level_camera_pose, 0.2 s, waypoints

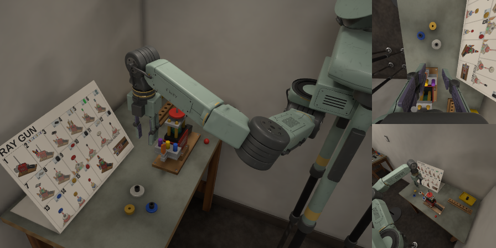R -89 586 704, 1 100 0, -93 1 38, 37. Base. Camera 1571, 4 61 79, 100 -6 0
R478647426501600500407501538037 B500500500

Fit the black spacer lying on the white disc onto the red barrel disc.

R473657420500600500407500538032
